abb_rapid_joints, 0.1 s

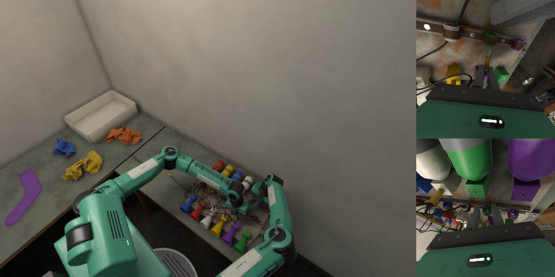R joints 93 17 -124 54 -41 85 11, 662 -148 48, -49 22 -85, 13 -94 -32, 27. L joints 79 6 -92 80 90 -68 -96, 558 -152 54, -9 -33 -94, 20 -93 31, 10. Torso joints 624. Base. Camera 154 -285 1145, 48 44 -76, 69 -73 1
T_ROB_R: MoveAbsJ [92.7,16.9,-124.4,53.9,-40.7,85.3,11.5], vmax, fine, tool0;
T_ROB_R: g_MoveTo 26.9;
T_ROB_L: MoveAbsJ [78.6,5.5,-92.4,80.4,89.8,-67.6,-96.4], vmax, fine, tool0;
T_ROB_L: g_MoveTo 9.5;
Set_torso [624.0];
Set_base [0.0,0.0,0.0];

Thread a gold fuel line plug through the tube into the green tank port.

T_ROB_R: MoveAbsJ [92.3,16.9,-124.5,54.3,-40.9,84.9,11.3], vmax, fine, tool0;
T_ROB_L: MoveAbsJ [78.1,5.6,-93.1,80.8,87.8,-66.2,-95.9], vmax, fine, tool0;
T_ROB_L: g_MoveTo 0.0;
